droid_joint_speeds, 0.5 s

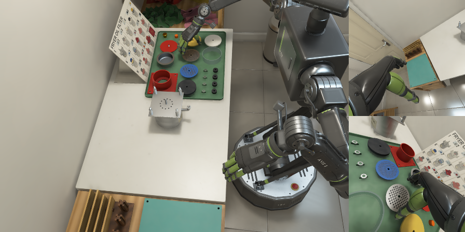R joints 22 75 -42 84 104 -38 -42, 447 -457 824, 1 1 -100, 87 50 1, 96, tips 15 -12 123, 21 106 124, 4 106 125, -13 107 122, -28 104 102. L joints 6 85 43 106 89 -103 13, 347 476 1218, 0 0 -100, -100 0 0, 96, tips 15 12 123, 21 -106 124, 4 -106 125, -13 -107 122, -28 -104 102. Torso joints 447. Base. Camera 501 878 2087, 4 -57 -82, -99 6 -9

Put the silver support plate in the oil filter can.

[-0.01, -0.03, 0.00, -0.04, 0.00, 0.01, -0.03, 0.00, 0.000, 0.000, 0.000, 0.000, 0.000, 0.000, 0.000, 0.000, 0.000, 0.000, 0.000, 0.000, 0.000, 0.000, 0.000, 0.00, 0.00, 0.00, 0.00, 0.00, 0.00, 0.00, 0.00, 0.000, 0.000, 0.000, 0.000, 0.000, 0.000, 0.000, 0.000, 0.000, 0.000, 0.000, 0.000, 0.000, 0.000, 0.000, 0.000, 0.000, 0.000, 0.000]
